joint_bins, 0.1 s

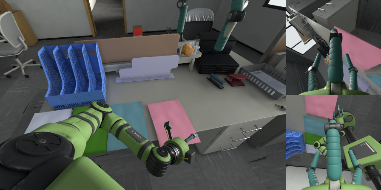R joints 146 -15 -117 38 -25 111 -129, 406 78 1273, 0 0 -100, 0 -100 0, 102. L joints 48 33 -94 131 -11 -81 -12, 428 7 838, 79 -30 -54, -49 24 -84, 83. Torso joints 691. Camera 119 45 1364, 60 39 -70, 55 -84 0

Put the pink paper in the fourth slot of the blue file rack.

128 127 128 127 128 128 128 255 118 120 123 115 105 124 139 207 128
